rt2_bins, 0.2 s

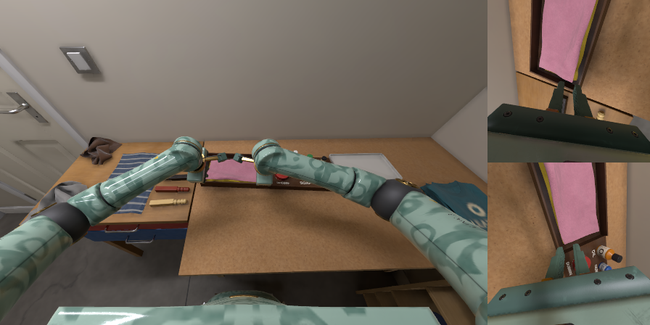R 512 -67 101, 43 -1 -90, 90 -4 43, 18. L 522 147 101, 43 -2 -90, -90 4 -43, 18. Base. Head 0 49. Camera 137 0 592, 66 0 -75, 0 -100 0

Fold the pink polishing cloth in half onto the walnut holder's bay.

0 123 129 138 128 137 128 212 122 128 138 128 136 128 212 128 128 128 128 128
